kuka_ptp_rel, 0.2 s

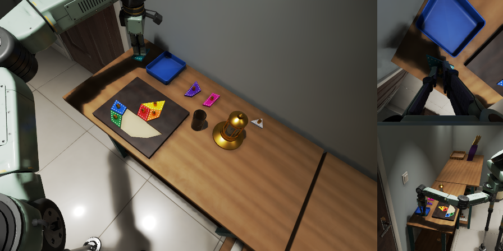R joints -37 103 87 68 80 97 43, 850 29 82, 1 1 -100, -96 -26 -1, 10. Torso joints 558. Base. Camera 304 -237 603, 48 2 -88, 23 -97 10

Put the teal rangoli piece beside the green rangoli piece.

PTP_REL {A1 -6.43, A2 0.39, A3 -2.13, A4 13.93, A5 -1.43, A6 -0.80, A7 -20.75}
GRIP(6.6)
